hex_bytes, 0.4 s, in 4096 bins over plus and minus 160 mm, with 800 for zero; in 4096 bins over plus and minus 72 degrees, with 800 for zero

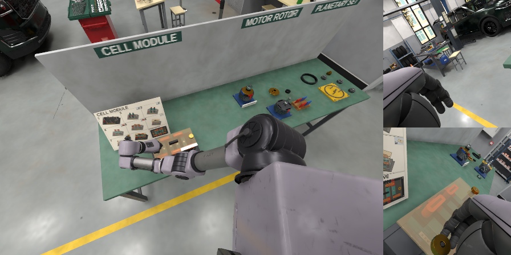R -227 840 345, 1 100 0, 84 -1 54, 16, tips 10 32 122, 22 67 125, 5 60 122, -12 43 55, -28 40 51. L -121 729 -326, -27 94 19, 95 29 -9, 42, tips 15 -18 124, 23 -75 125, 5 -75 125, -13 -76 122, -34 -76 109. Base. Camera 1787, 0 86 52, 100 0 0

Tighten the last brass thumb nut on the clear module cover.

8028037E180380778CCFA7CD7A580D80084180D800819800800800800800800800800800800800800800900800800800800800800800800800800800800800800800800800800
